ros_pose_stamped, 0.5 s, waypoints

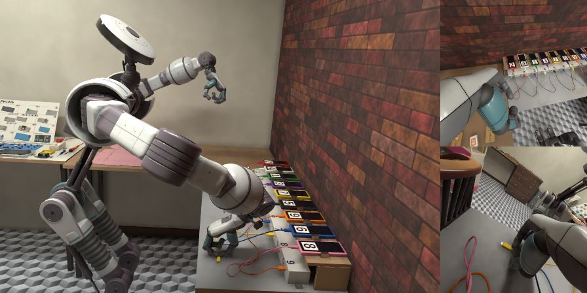R 500 -336 2, -3 0 -100, -99 11 3, 0, tips 24 49 133, 28 66 135, 9 54 89. L 452 484 420, -34 -48 -81, -91 -6 42, 9, tips 24 -37 133, 26 -80 135, 9 -54 92. Base. Camera 435 -1366 707, 4 96 -28, 100 -2 6
right_pose: {position: {x: 0.5005, y: -0.3357, z: 0.0021}, orientation: {x: 0.667, y: -0.745, z: -0.012, w: 0.011}}
right_gripper: {position: 0.0000}
right_thumb: {thumb_x: 0.0241, thumb_y: 0.0487, thumb_z: 0.1334}
right_index: {index_x: 0.0282, index_y: 0.0663, index_z: 0.1352}
right_middle: {middle_x: 0.0087, middle_y: 0.0537, middle_z: 0.0887}
left_pose: {position: {x: 0.4516, y: 0.4844, z: 0.4196}, orientation: {x: 0.728, y: -0.612, z: 0.026, w: 0.309}}
left_gripper: {position: 0.0091}
left_thumb: {thumb_x: 0.0243, thumb_y: -0.0374, thumb_z: 0.1334}
left_index: {index_x: 0.0260, index_y: -0.0796, index_z: 0.1350}
left_middle: {middle_x: 0.0090, middle_y: -0.0541, middle_z: 0.0925}
base: {forward: 0.0000, left: 0.0000, turn_left: 0.000}

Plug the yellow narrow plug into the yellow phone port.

right_pose: {position: {x: 0.4976, y: -0.3331, z: 0.0337}, orientation: {x: 0.678, y: -0.735, z: -0.012, w: 0.012}}
right_thumb: {thumb_x: 0.0260, thumb_y: 0.0606, thumb_z: 0.1270}
right_index: {index_x: 0.0301, index_y: 0.0547, index_z: 0.1288}
right_middle: {middle_x: 0.0087, middle_y: 0.0538, middle_z: 0.0822}
left_gripper: {position: 0.0090}
left_thumb: {thumb_x: 0.0243, thumb_y: -0.0366, thumb_z: 0.1332}
left_index: {index_x: 0.0265, index_y: -0.0800, index_z: 0.1358}
left_middle: {middle_x: 0.0090, middle_y: -0.0542, middle_z: 0.0921}
base: {forward: 0.0002, left: 0.0000, turn_left: 0.000}
